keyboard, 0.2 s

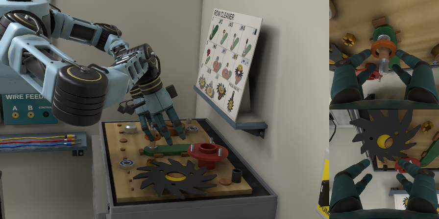R 35 386 1026, 42 91 8, -20 0 98, 56, tips 18 -36 131, 19 36 131, -19 36 131, -19 -36 131. L -7 470 1255, 42 91 -4, 10 0 99, 48, tips 18 31 131, 19 -34 131, -19 -25 131, -19 26 131. Base. Camera 563, 1 30 95, 100 -4 0

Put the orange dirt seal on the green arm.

L> f16 x15
